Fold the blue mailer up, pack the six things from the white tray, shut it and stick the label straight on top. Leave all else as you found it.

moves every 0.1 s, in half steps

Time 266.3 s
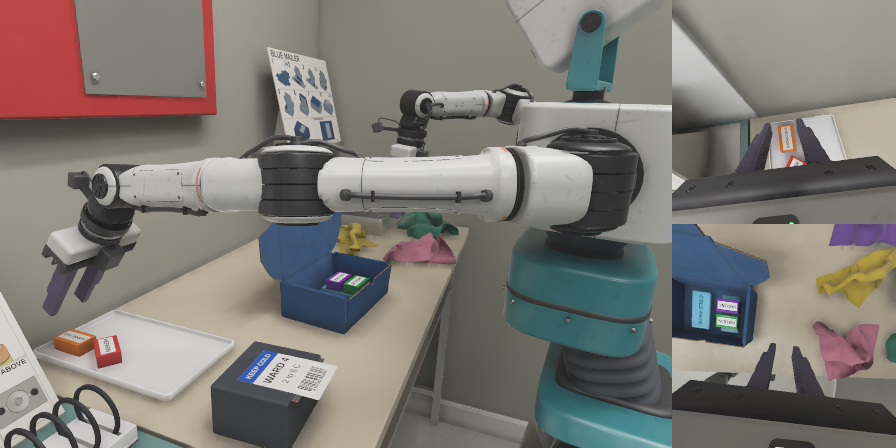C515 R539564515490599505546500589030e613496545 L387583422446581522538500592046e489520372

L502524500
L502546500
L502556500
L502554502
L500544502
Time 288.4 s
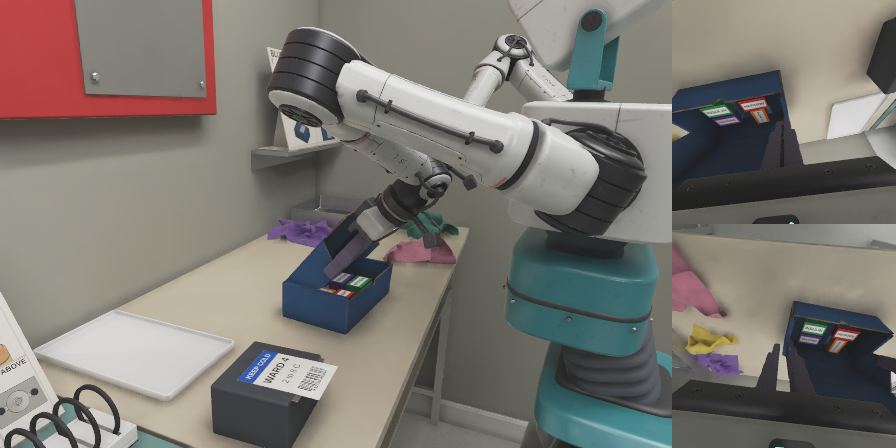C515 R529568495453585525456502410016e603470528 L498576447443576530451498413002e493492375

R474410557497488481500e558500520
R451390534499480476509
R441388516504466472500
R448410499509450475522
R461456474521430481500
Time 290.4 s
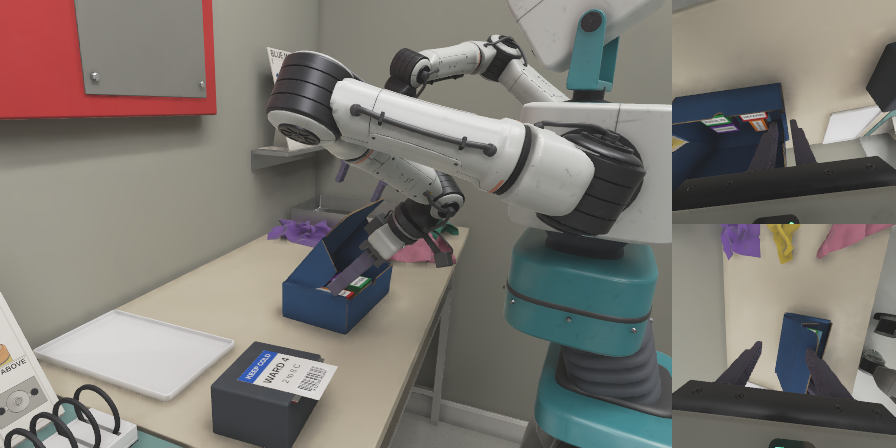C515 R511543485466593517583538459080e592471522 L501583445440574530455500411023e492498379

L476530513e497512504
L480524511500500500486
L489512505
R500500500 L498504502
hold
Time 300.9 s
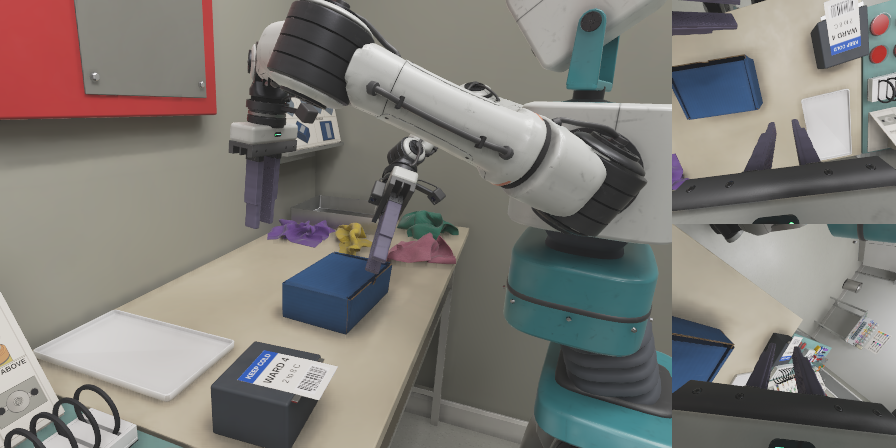C515 R518565428473562426517427433032e583496530 L467551440491599505454500411030e495487365

R475516390448564481505e434486434 L500500500
R475518392446564480500e418512418
R472524395448568479500e413566415
R472530397449572477500
R474534397447572476500
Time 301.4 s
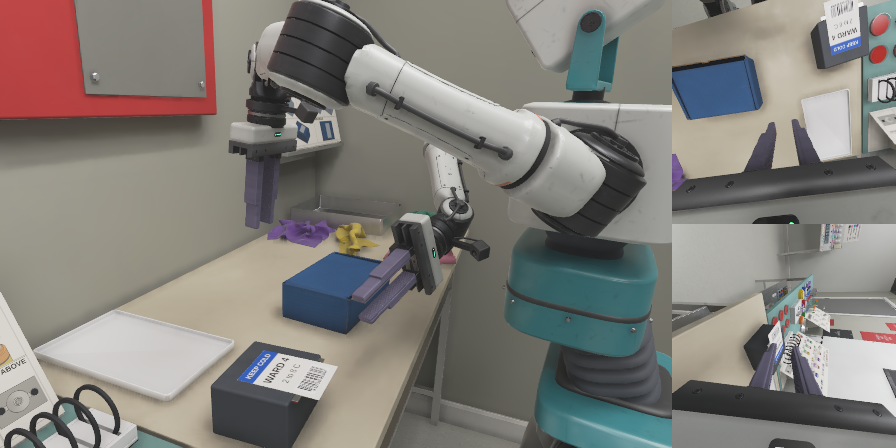C515 R510571395433532433466407489027e561508508 L467551440491599505454500411030e495487365

R481544419458556484500
R490554452475534491503e491630434
R497540481488516496500e506582473
Re505532491
R500502500500502500496
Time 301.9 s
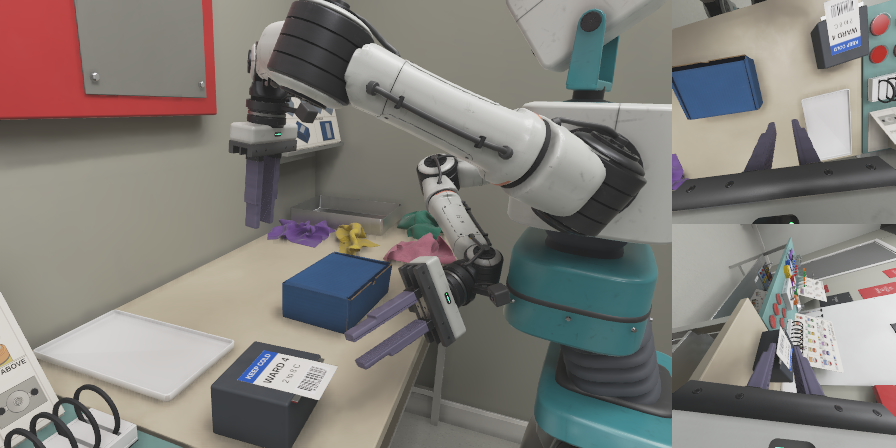C515 R508580385421527445460409513030e557536493 L467551440491599505454500411030e495487365

hold
hold
R502500500502498500506
hold
R500500500500500500500
hold
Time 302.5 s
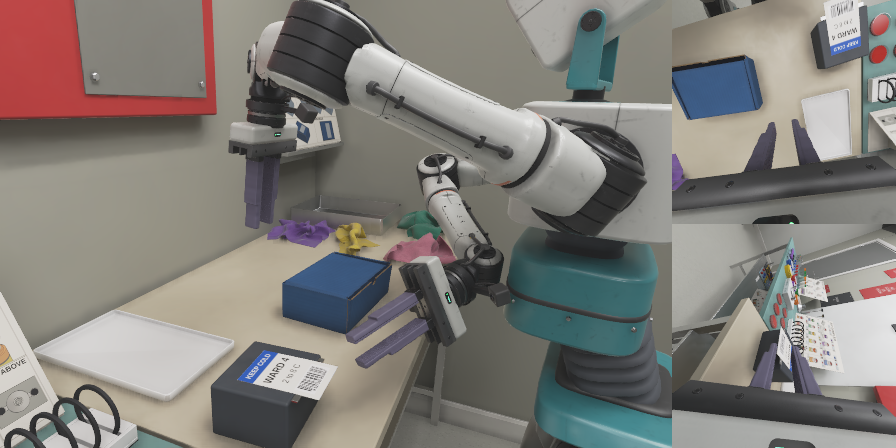C515 R508580385421527445460409513026e557535493 L467551440491599505454500411030e495487365

hold
R478508481e506532489
R459518462e511558477
R462516469e509546477
R476508483e506526487
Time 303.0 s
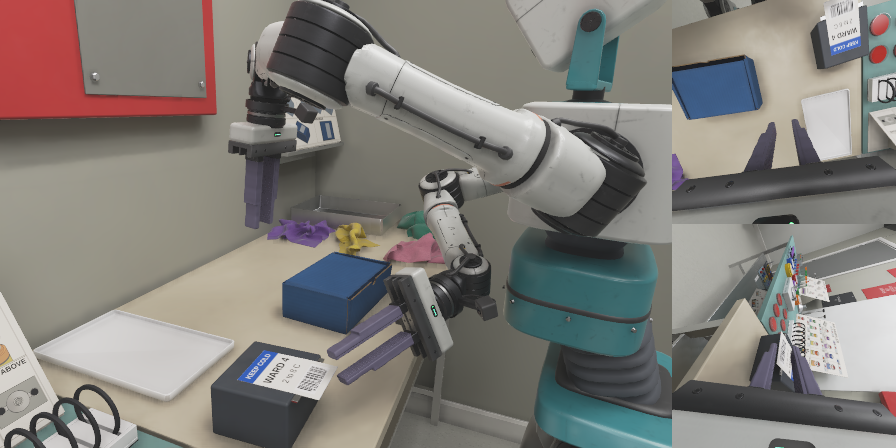C515 R501583379421527445460409513026e559544489 L467551440491599505454500411030e495487365

R481506489
R483506490
R491504493
hold
R500500500
R500500500500500500473
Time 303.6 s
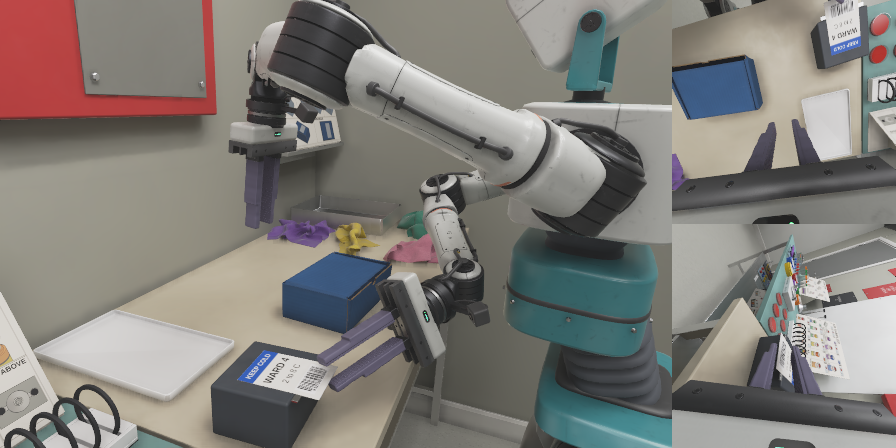C515 R499584377421527445460409513026e559546487 L467551440491599505454500411030e495487365

hold
hold
hold
hold
hold
hold
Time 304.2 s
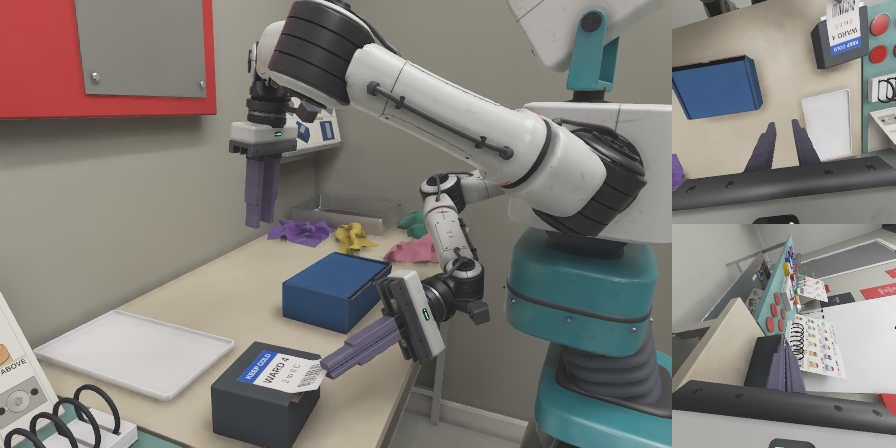C515 R499582377420526445461409513000e559545487 L467551440491599505454500411030e495487365

hold
R502508500
R502496498
R502480498
R502456498
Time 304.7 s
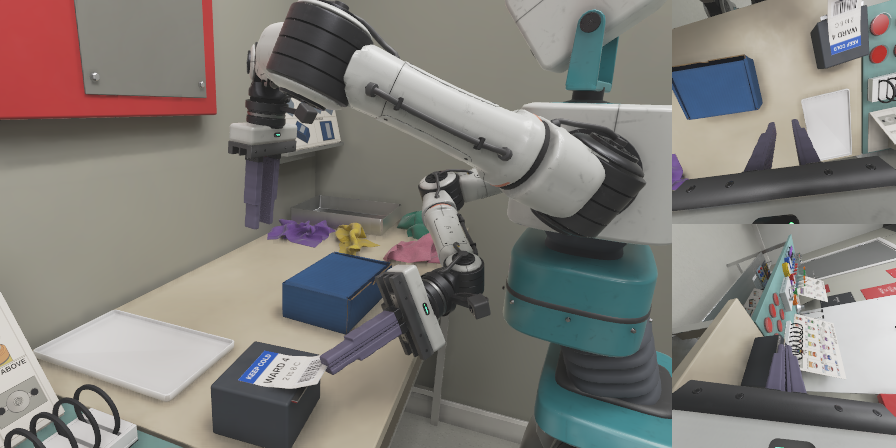C515 R499579377421527445460409513000e558544487 L466551440491599505454500411030e495487365

R502442500
R501432508e488448513
R501430520
R506450555500502500500
R512474590500504500500
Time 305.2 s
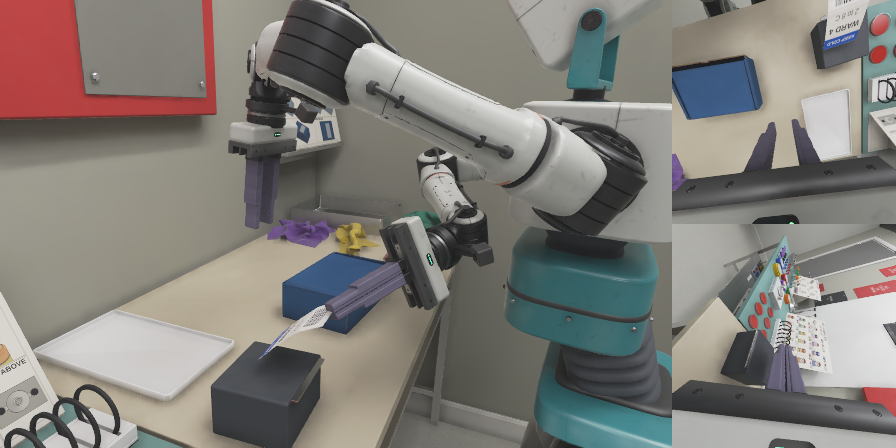C515 R500564383421528446460409513000e557532494 L467551440491599505454500411030e495487365

R514486607498506500500e534482593
R515490609498506500500e543482595
R515494611500506500500e554484594
R515496611500506502500e562486591
R515496611500506502500
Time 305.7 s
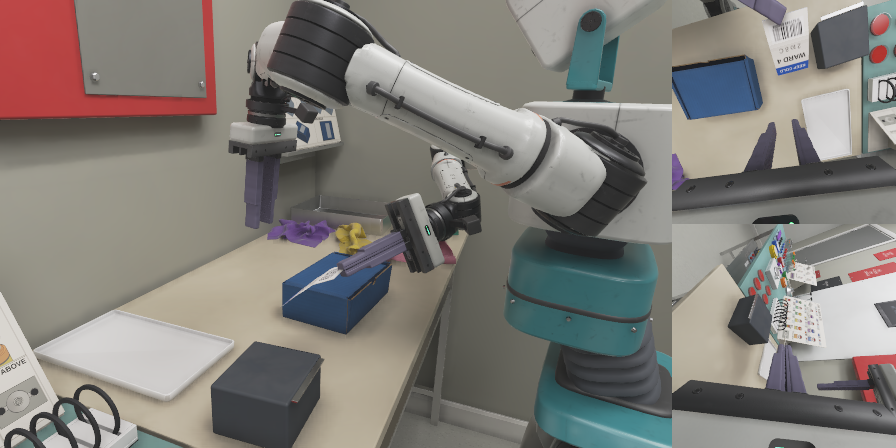C515 R504561417417527450461409516000e569527520 L467551440491599505454500411030e495487365

R515496611500506500500
R515498611500506500500
R513498611500506500500e595478572
R515498611500504500500
R515498609500504500500
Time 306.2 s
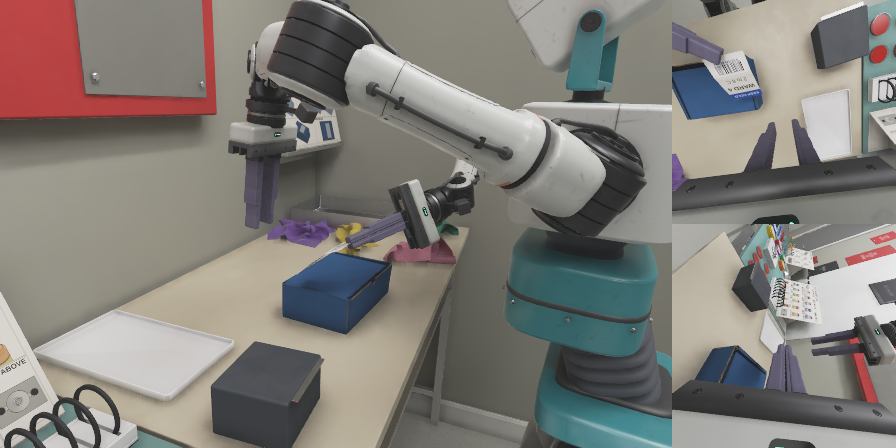C515 R507560445415527454462409518000e595523542 L467551440491599505454500411030e495487365

R515500609500506500500
R514504605502506500500
R511516584
R508524560500504500500
R504520531
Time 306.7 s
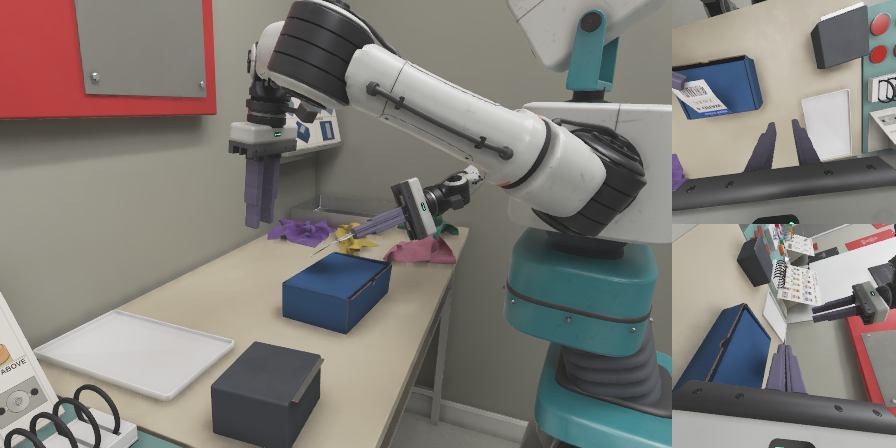C515 R510563470413527458462409519000e619523549 L467551440491599505454500411030e495487365

hold
hold
hold
hold
R500510500
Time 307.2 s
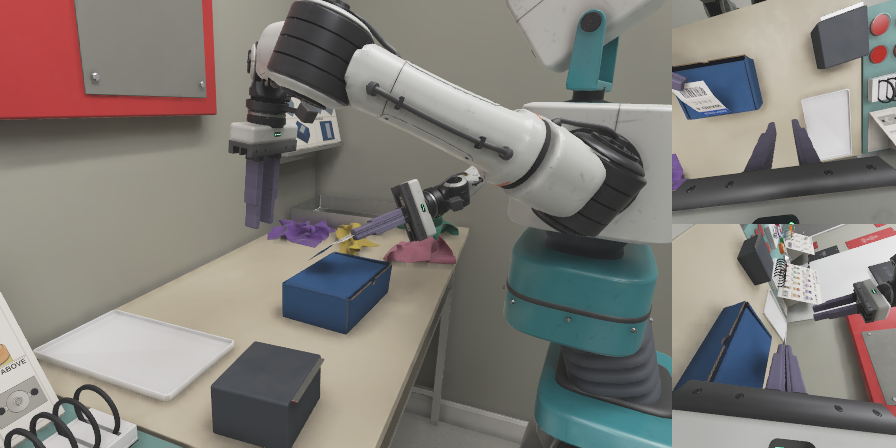C515 R510564471413527458462409519000e620524549 L467551440491599505454500411030e495487365

R500520500
R500526500
R500526500 L503504505
R502522498 L519520523
R506518497e500510498 L534536543
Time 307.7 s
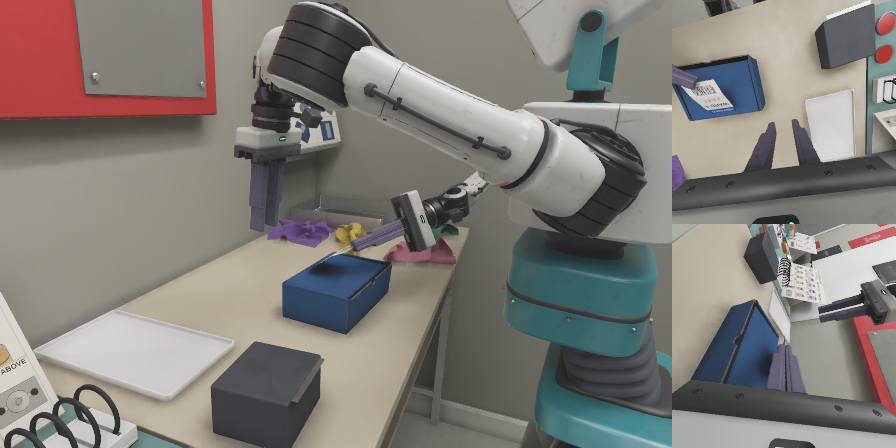C515 R511571470413527458463409519000e621530549 L469554443491599505454500411030e495487366

R508520497 L543544552
R511520495 L545546553
R511524495 L543544552
R511526495 L543544552
R508526497 L543544554
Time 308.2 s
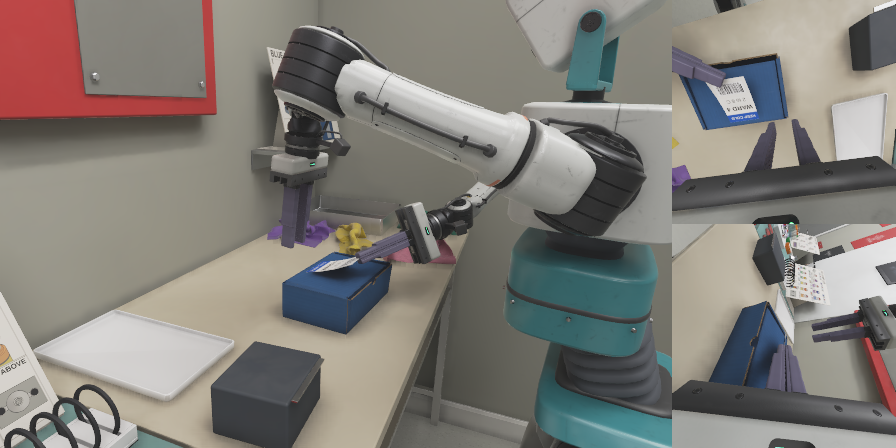C515 R513577469413527458462409519000e622534548 L481566458491599505454500411030e494491379

R506524497 L540542550e507506549
R505520497 L524526530e506502531
R505516497500500500514
R502510498500500500509
L500498500
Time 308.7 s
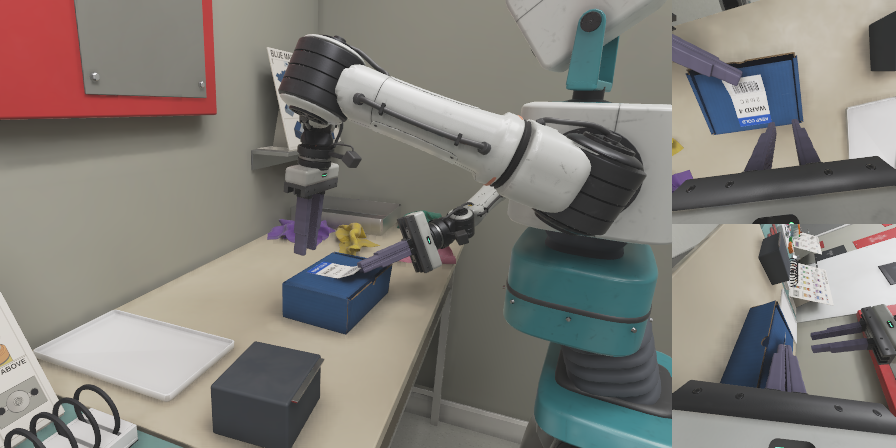C515 R514581469413527459463409519004e624539547 L486571464491599505454500411030e495492386

hold
L500500500
R500498500
R500496500 L502502502
L511518522
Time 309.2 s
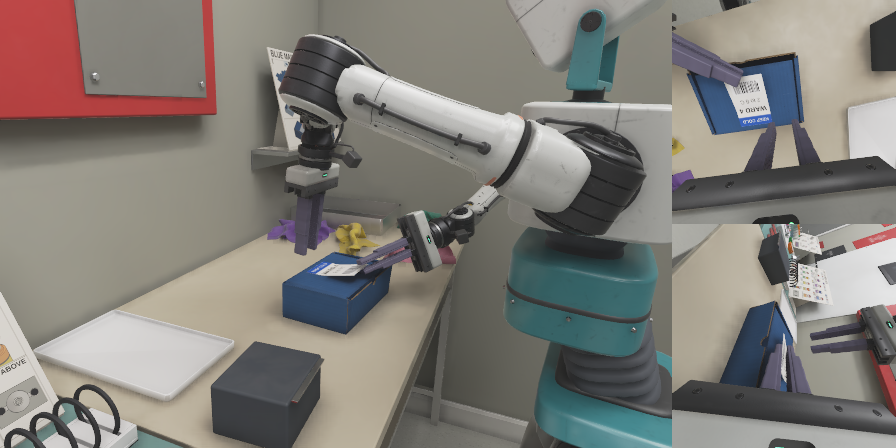C515 R514581469413527459463409519008e624538547 L486571465491599505454500411030e495492386

R502498498 L520534543
R517498492 L525540550
R534498489500500500503 L525540550
R549492509 L522540545
R557484538500500500507 L519538539
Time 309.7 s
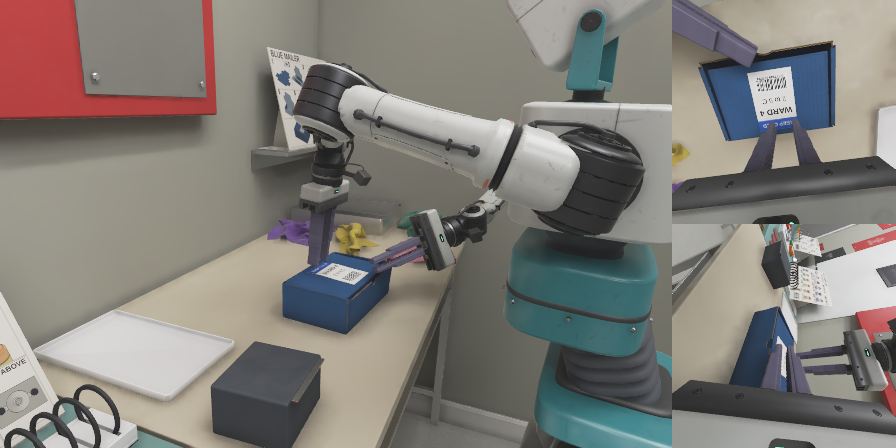C515 R523580470413527459463409519008e630537547 L492582478491599505454500411030e498498400

R560478561 L511532522
R555478566 L503524506
R534486543 L500514500
R510498514e528506490
Re511518493
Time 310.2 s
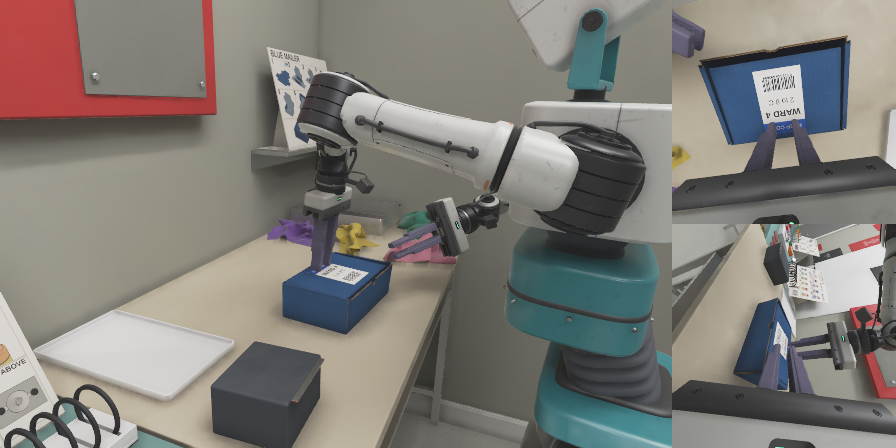C515 R532576481413527459462409519015e652532545 L493586480491599505454500411030e499501403

Re511516495
Re508510497
Re507512495
Re507512495
Re509512495
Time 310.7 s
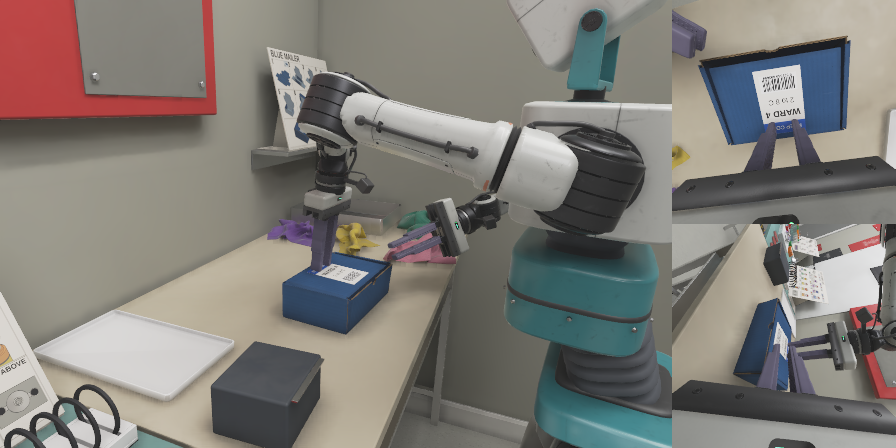C515 R532576481413527459463409519015e654536544 L493586480491599505454500411030e499501403

Re507510495
Re507510495
R501500504500500500505e509506495
R515494522e527486494 L500504500
R530486543 L500496500
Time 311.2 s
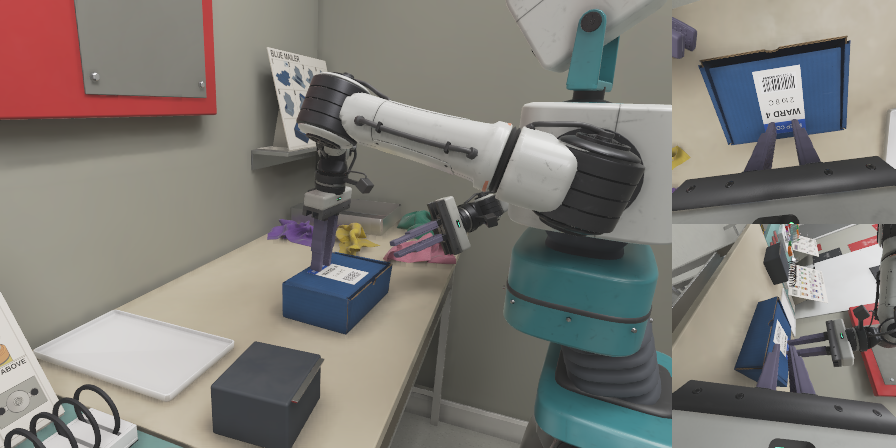C515 R535575484413527459463409519016e658536542 L493586480491599505454500411030e499501403

R538484548 L502488498
R524490530 L527486483
L552494471
R498498502500500500500 L543510478
L517520490
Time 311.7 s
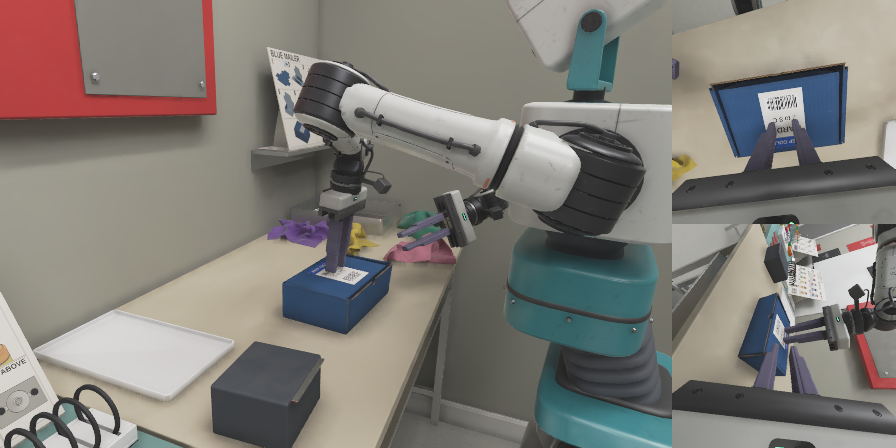C515 R539573490413527459462409519020e665530541 L501585476490599505454500411030e498497400

L505508497
L505488497
L528484484
L556490471
L548508476
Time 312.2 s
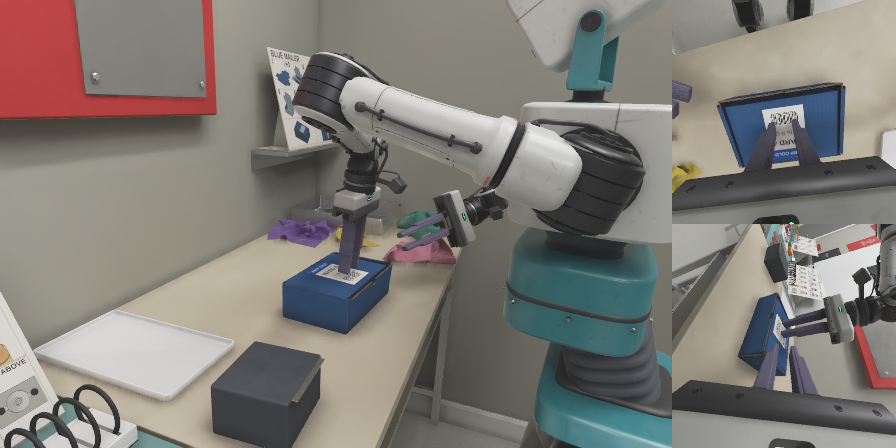C515 R539573490413527459462409519020e665530541 L510584471490599505454500411030e498495398

L522520489
L505510495
L501486496
L492462485e501474480
L482448467
